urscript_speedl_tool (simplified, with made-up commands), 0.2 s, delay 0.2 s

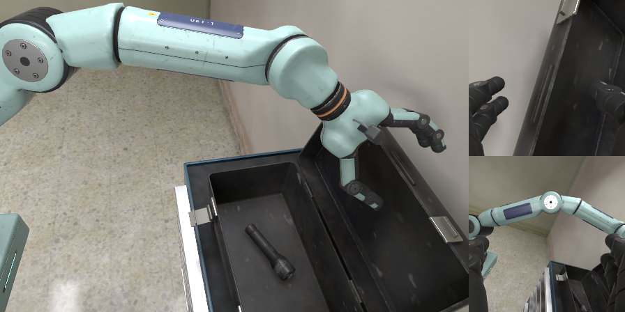R -214 273 34, -10 19 98, 94 -31 15, 152, tips 0 -92 177, 15 90 178, -15 90 178. L 325 452 374, 79 58 -21, -59 63 -50, 114, tips 0 69 176, 15 -67 178, -15 -67 178. Camera 794, 6 76 65, 100 -8 0

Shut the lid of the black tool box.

right: speedl(in_tool([0.000, 0.000, 0.000, 0.00, 0.00, 0.00]), a=5)
right: rq_move(0)
right: set_thumb([0.000, 0.000, 0.000])
right: set_index([0.000, 0.000, 0.000])
right: set_middle([0.000, 0.000, 0.000])
left: speedl(in_tool([-0.043, 0.034, 0.066, -0.15, -0.06, -0.07]), a=5)
left: rq_move(64)
left: set_thumb([0.000, 0.000, 0.000])
left: set_index([0.000, 0.000, 0.000])
left: set_middle([0.000, 0.000, 0.000])
